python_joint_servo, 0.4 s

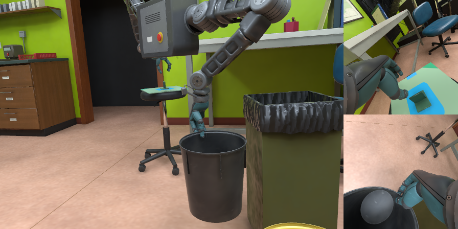R joints -27 95 -91 139 -43 -45 40, -100 -348 476, -8 -48 -87, 16 86 -48, 0, tips 16 36 123, 21 51 125, 3 51 125, -12 45 121. L joints 4 141 -73 124 60 38 36, 275 545 695, 16 -6 -98, -95 25 -17, 45, tips 15 -17 124, 21 -77 125, 3 -77 125, -12 -77 121. Torso joints 69. Base. Camera -768 -1245 792, 51 84 -20, 85 -53 -7
right.servo_j([-0.464, 1.649, -1.581, 2.433, -0.750, -0.782, 0.693])
right.gripper.move(0.000)
right.move_thumb(0.016, 0.036, 0.123)
right.move_index(0.021, 0.051, 0.125)
right.move_middle(0.003, 0.051, 0.125)
right.move_ring(-0.012, 0.045, 0.121)
left.servo_j([0.073, 2.469, -1.265, 2.163, 1.044, 0.663, 0.621])
left.gripper.move(0.045)
left.move_thumb(0.015, -0.017, 0.124)
left.move_index(0.021, -0.077, 0.125)
left.move_middle(0.003, -0.077, 0.125)
left.move_ring(-0.012, -0.077, 0.121)
torso.move(0.069)
base.move(0.000, 0.000, 0.000)

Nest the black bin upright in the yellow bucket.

right.servo_j([-0.406, 1.951, -1.716, 2.388, -1.160, -0.612, 1.146])
right.move_thumb(0.016, 0.064, 0.110)
right.move_index(0.020, 0.036, 0.117)
right.move_middle(0.005, 0.042, 0.119)
right.move_ring(-0.011, 0.044, 0.120)
left.servo_j([0.075, 2.467, -1.266, 2.165, 1.045, 0.661, 0.618])
left.move_index(0.020, -0.077, 0.125)
left.move_middle(0.004, -0.077, 0.125)
